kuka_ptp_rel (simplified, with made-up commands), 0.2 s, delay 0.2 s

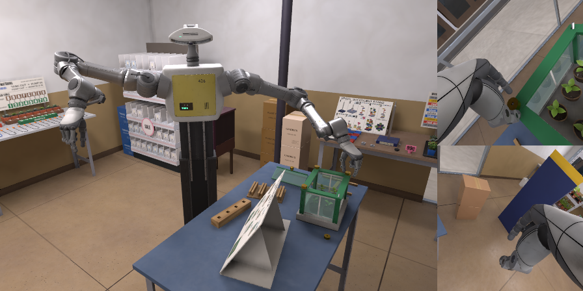R joints 51 109 -60 136 60 -54 72, 521 -453 441, 0 0 -100, 98 -21 0, 21, tips 14 24 134, 17 77 136, 7 47 80, -11 43 71. L joints -31 68 10 100 47 -42 39, 384 735 184, 0 -1 -100, -87 -49 1, 22, tips 14 -25 134, 16 -80 137, 7 -47 80, -11 -44 71. Torso joints 899. Base. Camera 1613 0 851, -93 7 -37, 9 100 -2

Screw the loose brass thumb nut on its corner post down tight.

R: PTP_REL {A1 -0.01, A2 0.14, A3 0.01, A4 0.14, A5 -0.02, A6 0.05, A7 0.07}
R: GRIP(21.1)
L: PTP_REL {A1 7.77, A2 -4.75, A3 -1.36, A4 -1.20, A5 -8.41, A6 -18.63, A7 17.32}
L: GRIP(22.2)
